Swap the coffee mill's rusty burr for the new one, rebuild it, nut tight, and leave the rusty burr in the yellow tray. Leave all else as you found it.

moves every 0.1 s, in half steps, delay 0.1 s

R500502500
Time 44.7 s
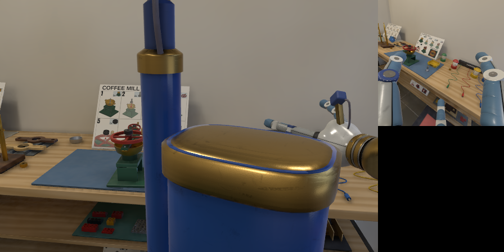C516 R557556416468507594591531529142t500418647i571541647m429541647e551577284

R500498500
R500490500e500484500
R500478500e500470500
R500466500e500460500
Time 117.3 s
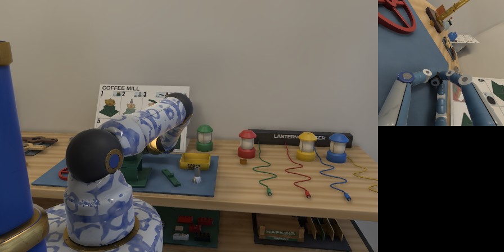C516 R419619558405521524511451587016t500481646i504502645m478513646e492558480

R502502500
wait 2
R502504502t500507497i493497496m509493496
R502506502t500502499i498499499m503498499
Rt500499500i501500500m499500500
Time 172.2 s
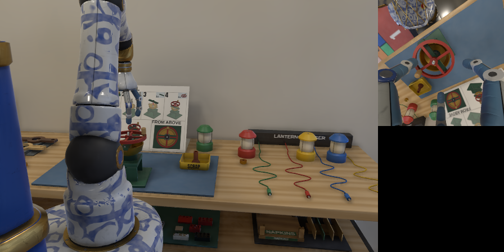C516 R445571519501600500463501593095t500442647i547527647m453527647e455487440

R445516586500456502500t500508500i490494500m510494500
R447532586500450502500t500508500i490494500m510494500
R447544584502446502500t500508500i489494500m511494500
R451556578502446502500t500510500i489494500m511494500
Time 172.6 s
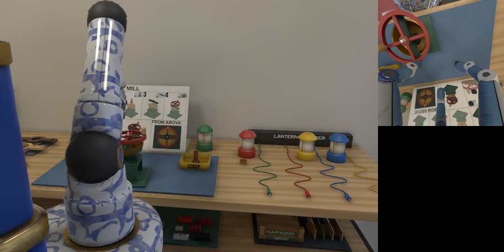C516 R433574538501600499433502574071t500451647i535520647m465520647e452498458

R454568570502444500500t500512500i490494500m510494500
R461584561504444500500t500512500i495497500m505497500
R468592552504448502500t500513500i496498500m504498500
R477598540502454502500t500505499i493496498m507496498
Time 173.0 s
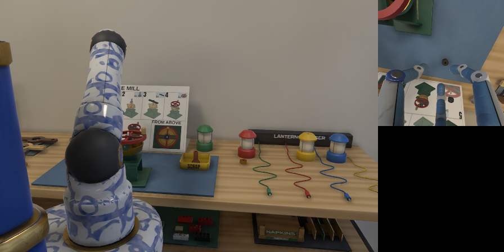C516 R423589552501600499409501541046t500465647i525515647m475515647e448515474

R484598527502462500500t500515494i479488490m522488490
R491586515504470500500t500502499i499499499m502499499
R497570508502478502500t500511497i491495496m509495496
R502552502t500497503i511506505m489506505
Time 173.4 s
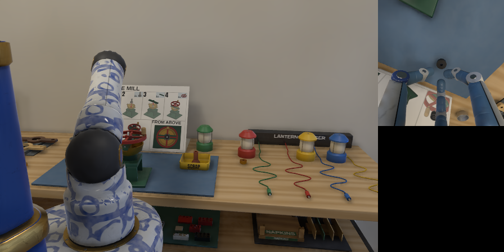C516 R419608557501600499401501515022t500475644i514508643m486508643e446528482

R502534500502496500500
R502518498
hold
Rt500499500i502501500m498501500
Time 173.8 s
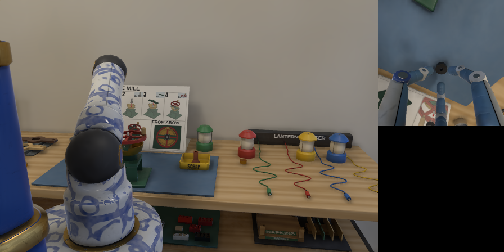C516 R419614558501600500401501512035t500474647i522513647m478513647e446531483

hold
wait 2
R502514500
R502526500
R502532500
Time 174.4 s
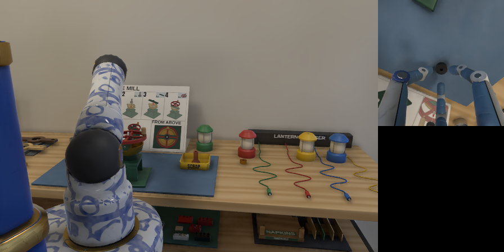C516 R419615558501600500401501512038t500473646i523513647m477513647e446531483

R502532500
R502526500
R502518500
R502510498
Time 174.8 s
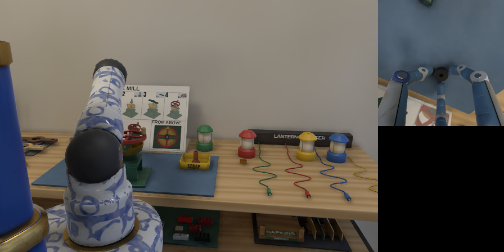C516 R419621558501600500401501512038t500473646i523513647m477513647e445534484

hold
hold
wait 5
Rt500505500i496498500m504497500
hold
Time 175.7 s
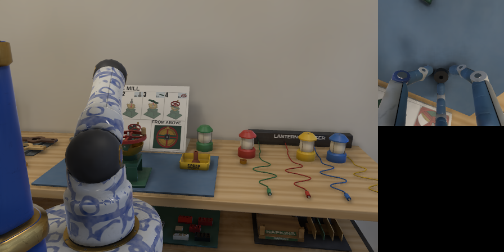C516 R419622558501600500401501512037t500473646i523513647m477513647e445534484

Rt500505500i496497500m505497500
Rt500505500i496497500m505498500
Rt500505500i496497500m505498500
Rt500501500i499500500m501500500
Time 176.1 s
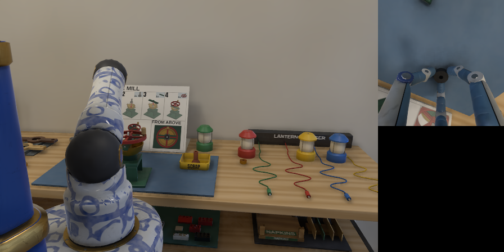C516 R419622558501600500401501512026t500479647i519511647m482510647e445534484

Rt500506497i491495496m509495496
Rt500513493i483490490m517490490
Rt500517491i478487486m522487486
Ri479488487
Ri480488488m520487488
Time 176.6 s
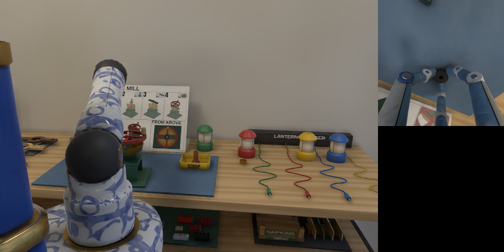C516 R419622558501600500401501512022t500481646i517510646m484510646e445534484

hold
R502496500m519487488
R502486500
R502470498500496500500t500514494i483490491m516489491
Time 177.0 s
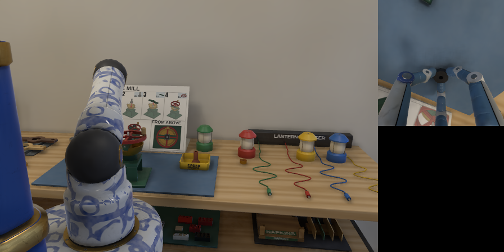C516 R419621558501600500401501512022t500481646i517510646m484510646e445534484

R504454496500490500500t500511495i487491493m513491493
R511438489500482500500
R518422479498474500500
R525416468498464502500t500513494i485491492m514490491
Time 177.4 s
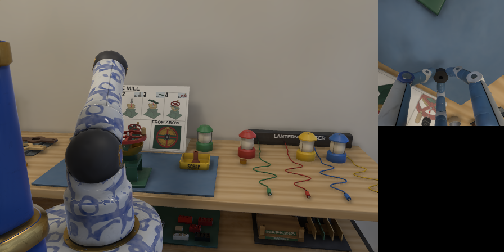C516 R420609556501600500400501502023t500480646i517510646m484509646e447528482

R532416458500456502500t500514493i483490491m516489490
R540418449500452500500t500516492i481489489m518488488
R543424441498448500500t500517492i481488489m519488489
R545432437498446502500
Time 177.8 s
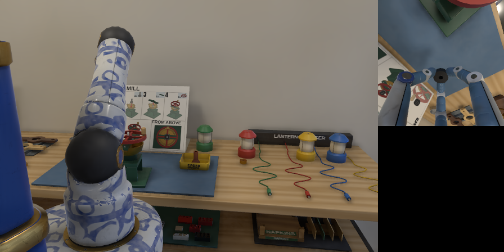C516 R427590546501600501405501469022t500480646i517510646m484509646e454512472

R550436434498444502500
R554444428498446500500
R554452426498448500500
R556460424498452500500
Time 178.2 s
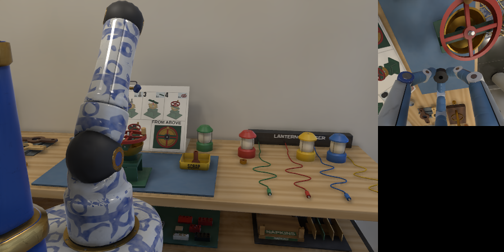C516 R437577531501600501425501434022t500481646i517510646m484509646e462498457

R557472422498458500500
R550492432498468502500
R540516447498476502500
R527528468498484500500m518487489
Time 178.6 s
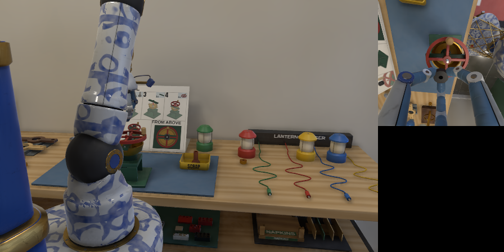C516 R447572515500600501447501415022t500481646i517510646m484509646e466488440

R511528487t500512494i487491493m512490493
R504520498
R504510500498500500500
R504504500
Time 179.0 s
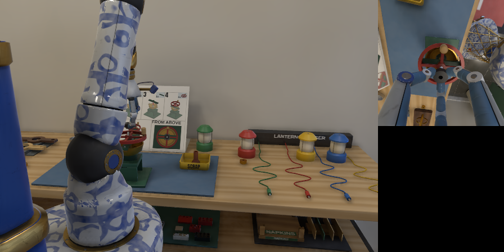C516 R449577512501600500451500413023t500480646i517510646m484509646e466487437

hold
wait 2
R502506500
R500512498502500498500
R500512498
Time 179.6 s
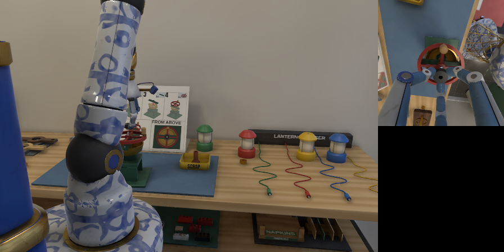C516 R449578512501600500452500413023t500480646i517509646m484509646e466487438

R502510500
R504512500
R504510500
R504508500
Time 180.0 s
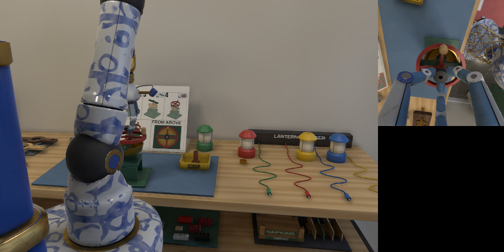C516 R449580512502600500452501413023t500480646i517509646m484509646e466487438

R504508500
R502510500
R502508500
R504506500
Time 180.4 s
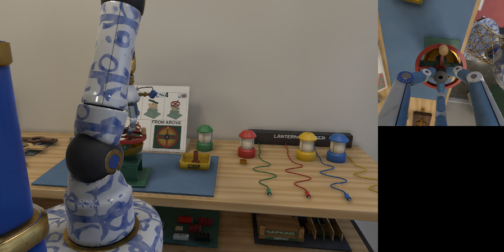C516 R449581512502600501452501413023t500480646i517509646m484509646e466488438

Ri488491493m512490493
hold
hold
R504504500
hold
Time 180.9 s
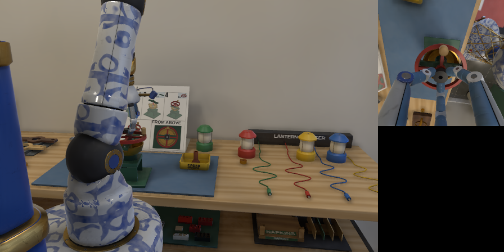C516 R449582512502600501452501413023t500480646i517509646m483509646e466488439

R504504500500508500500
R504504500500518500500
R504502500500536500500i488491494
R504502500500556500500t500514494i487490493m513489492
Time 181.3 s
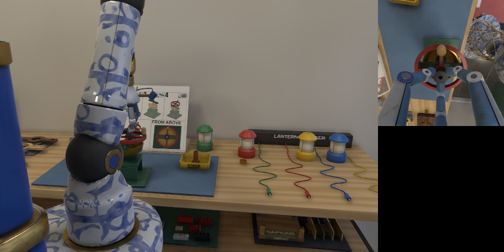C516 R449582512502600501443502418023t500480646i517509646m483509646e466488439

R504504500500582500500t500513494i488491494m512490493
R504504500500602500500t500514494i487490493m513489493
R504504500500610502500t500515493i485489492m515488491
R504504500500612502500t500517491i483488490m517487489
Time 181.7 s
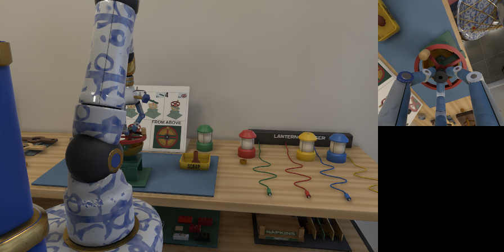C516 R449582512502600501405502470023t500480646i517509646m483509646e463487438

R504504500500614500500t500518491i482487489m518486488
R504504500500612500500
R504502500500612500500t500517492
R504502500500612500500
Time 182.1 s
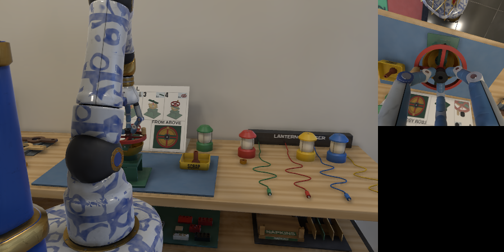C516 R449582512502600500415501553022t500480646i517509646m484509646e460487438

R504504498502612500500
R504504498502612500500
R504502498500610502500
R502504498500612502500
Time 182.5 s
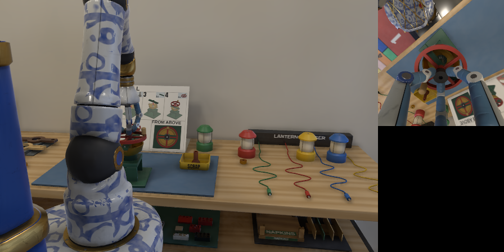C516 R449582512502600501485500599022t500480646i517509646m484509646e457487438

R502504498500612500500
R502502500500612500500
R502504500502614500500
R502504500502614500500
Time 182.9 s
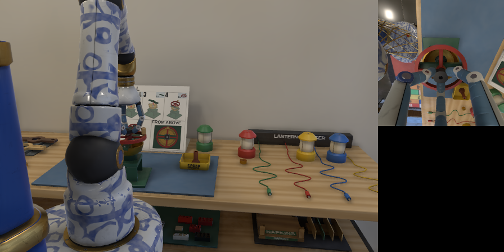C516 R449582512502600500565499576022t500480646i517509646m484509646e455487438

R502502500502612500500
R502502500500612500500
R502504500500612500500
R502504502502608500500
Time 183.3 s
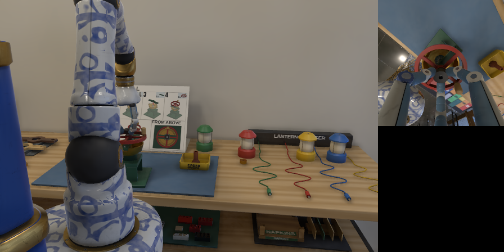C516 R449582512502600500600498500022t500480646i517509646m484509646e452486438

R502502502502590500500
R502502502500568500500
R504502502500538500500m517485489
hold
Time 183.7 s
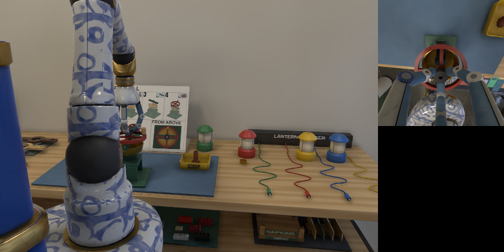C516 R449582512502600500582499443022t500480646i517509646m484509646e450486438

hold
R502502502500500500500t500513494i487490493m513489492
R502500502t500505498i495497498m505496498
Rt500499500i501500500m499500500
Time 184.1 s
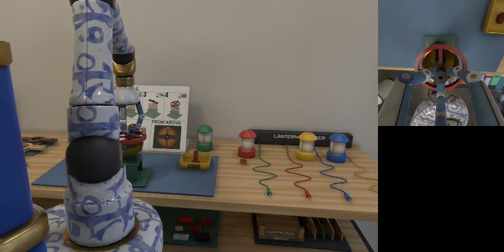C516 R449582512502600500581499441023t500480646i518509646m484509646e450486438

R504498502t500499500i501500500m499500500
R504494502t500498500i501500500m499500500
R504492502500496500500t500498499i501500499m499500499
R504494502500472500500t500498500i502501499m499500499
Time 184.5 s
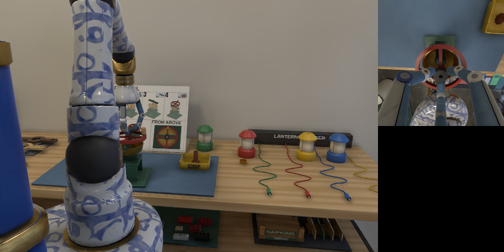C516 R449581512502600500581499441028t500478646i519510647m481511647e450486438

R504496502500446500500t500499500m499500499
R502500500498418500500
R502502500498396500500t500499500m498501500
R504502500498386502500i501501501m498502501
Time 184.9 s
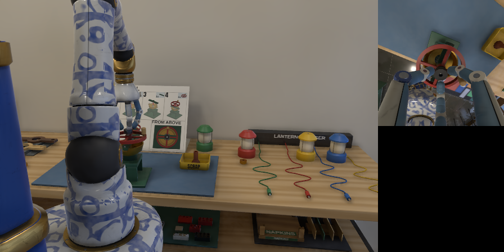C516 R449579512502600500599498487030t500476646i521511646m480511646e451486437

R504502500498384502500t500499501
R504504500498386500500t500499501
R504504500498386500500i500501500
R504502500498386500500
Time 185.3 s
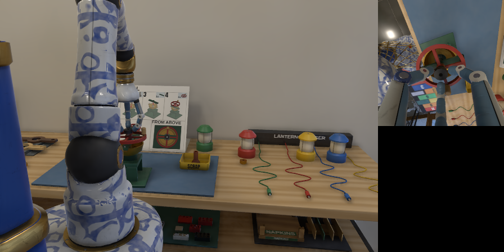C516 R449579512502600500573498568034t500475647i522512647m479512647e453486437

R504502502500384500500
R502502500500384502500
R502502500498386500500
R504502502498386500500
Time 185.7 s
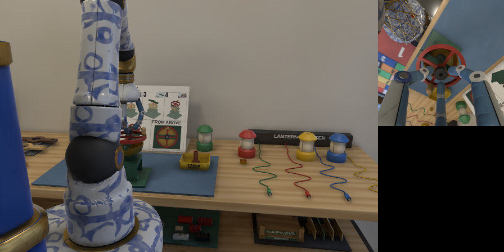C516 R449579512502600501494499600034t500475647i522513646m479512647e456486437

R504504502498388500500
R504504500498386500500
R504502500498384500500
R504502500498384500500
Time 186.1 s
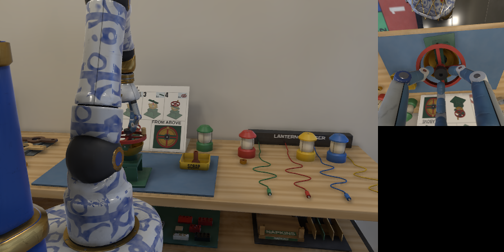C516 R449579512502600500420501559034t500475647i522513646m479512647e458486438

R502502500500388500500
R502502500500388500500
R504502500498384500500
R504502500498384500500
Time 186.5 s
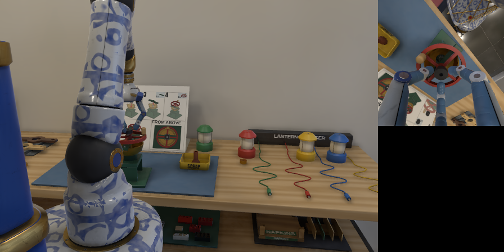C516 R449579512502600501403502477034t500475647i522513646m479512647e461487437

R504504500500390500500
R502506500500408500500
R504510500500430500500
R504514500500462502500
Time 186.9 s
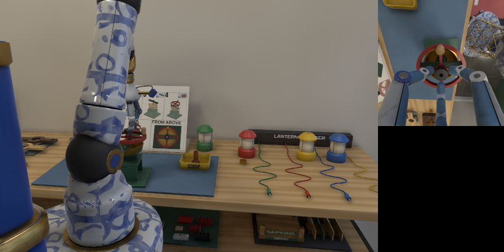C516 R449580512502600501445502416034t500475647i522513646m479512647e464487438

R504514500
R502510500
R502504500500500500500
hold
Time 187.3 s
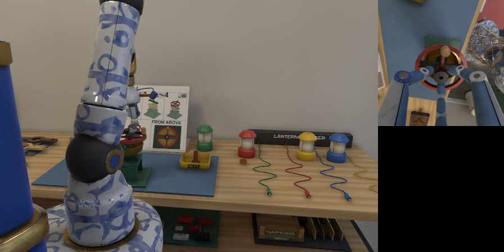C516 R449582512502600501455501411034t500475647i522513646m479512647e466488439

hold
Rt500503500i498499500m502499500
Rt500506500i496498500m504498500
Rm504497500
Rt500506500i496497500m504497500
Rt500501500i500499500m502499500
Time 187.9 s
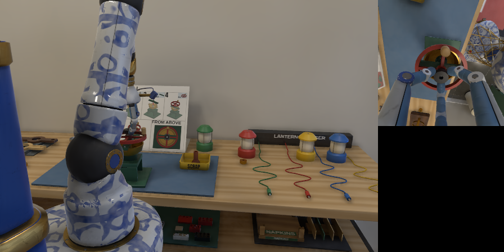C516 R449582512502600501455501411026t500480647i519511647m482510647e465488439

Rt500507497i492495496m508495496
Rt500513493i484491491m516491491
Rt500518490i479488487m522488486
R504502500500504500500m521488487
R504502500500526500500t500517492i480489489
R502500500500554500500t500516492
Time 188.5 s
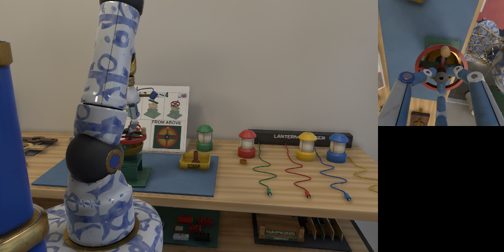C516 R449582512502600501454501411022t500482646i518510645m483510646e465488439

R502500500500584500500m520487488
R502502500500604500500
R502502500500612500500
R502502500500614502500
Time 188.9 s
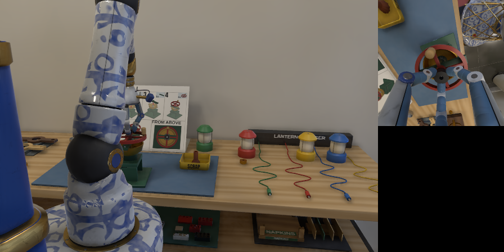C516 R449582512502600501412502452022t500482646i518510646m484510646e463487439

R502502500500616502500
R502502500500614500500i479491489
R502502502500614500500
R502502502502616500500
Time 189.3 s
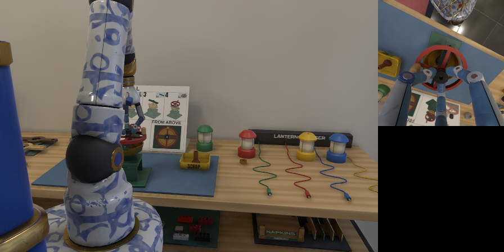C516 R449582512502600500407502537022t500482646i518509646m484510646e459487439

R504502502502616500500
R504502502500614500500
R504502502500614500500
R504502502502616500500
